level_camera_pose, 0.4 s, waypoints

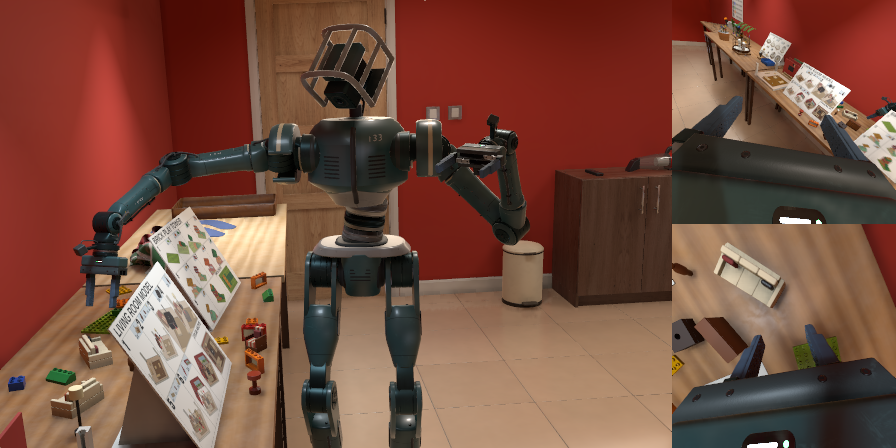R -634 566 1676, -9 95 -30, -97 -1 25, 57. L 289 239 1595, -65 22 -73, -75 -3 66, 110. Base. Camera 672, -1 22 98, 100 4 0
R341642669491595470403499525057 L572560649435522427425497566110 B500500500

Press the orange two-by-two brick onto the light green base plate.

R368637646484595473414500551057
